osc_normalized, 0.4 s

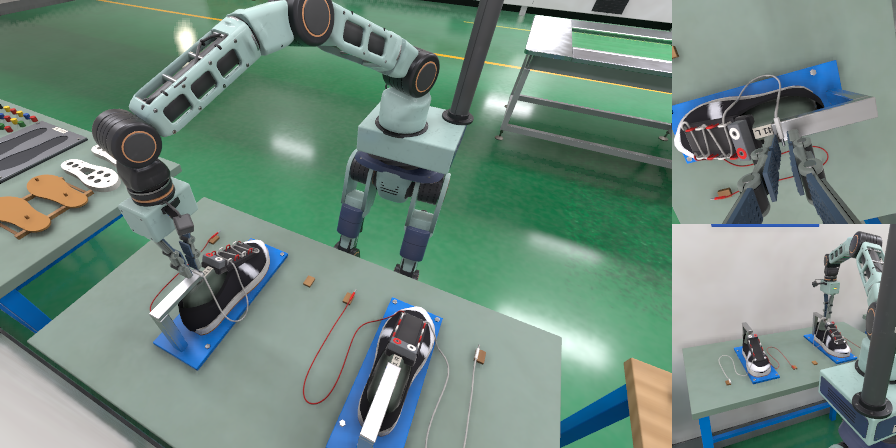R 651 -228 173, 0 1 -100, 100 -1 0, 12. Base. Camera 892 206 698, -64 -30 -71, -44 90 2

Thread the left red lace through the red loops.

[-0.007, -0.006, 0.084, 0.000, 0.001, -0.014, 0.83, 0.000, 0.000, 0.000]
